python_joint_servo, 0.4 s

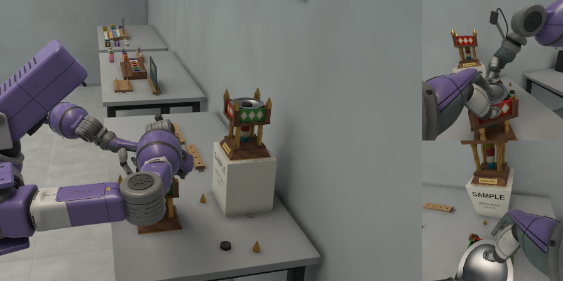R joints 126 24 -84 93 76 -69 99, 574 69 177, -16 57 -81, 93 -19 -32, 26, tips 15 19 125, 15 75 125, 6 44 70, -10 40 63. L joints 119 74 -88 137 49 -34 81, 473 93 177, 15 -60 -79, -94 17 -31, 16, tips 15 -25 125, 15 -70 125, 6 -44 70, -10 -41 63. Torso joints 337. Base. Camera 159 -1123 833, 38 83 -40, 91 -41 2
right.servo_j([2.204, 0.415, -1.470, 1.629, 1.323, -1.204, 1.727])
right.gripper.move(0.026)
right.move_thumb(0.015, 0.019, 0.125)
right.move_index(0.015, 0.075, 0.125)
right.move_middle(0.006, 0.044, 0.070)
right.move_ring(-0.010, 0.040, 0.063)
left.servo_j([2.075, 1.288, -1.543, 2.397, 0.854, -0.595, 1.413])
left.gripper.move(0.016)
left.move_thumb(0.015, -0.025, 0.125)
left.move_index(0.015, -0.070, 0.125)
left.move_middle(0.006, -0.044, 0.070)
left.move_ring(-0.010, -0.041, 0.063)
torso.move(0.337)
base.move(0.000, 0.000, 0.000)

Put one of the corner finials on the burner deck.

right.servo_j([2.274, 0.373, -1.487, 1.423, 1.391, -1.246, 1.477])
right.gripper.move(0.029)
right.move_thumb(0.015, 0.017, 0.124)
right.move_index(0.015, 0.076, 0.125)
right.move_middle(0.006, 0.043, 0.074)
right.move_ring(-0.010, 0.040, 0.065)
left.servo_j([2.209, 1.197, -1.523, 2.230, 1.144, -0.677, 1.277])
left.gripper.move(0.017)
left.move_thumb(0.015, -0.024, 0.125)
left.move_middle(0.006, -0.043, 0.073)
left.move_ring(-0.010, -0.040, 0.065)
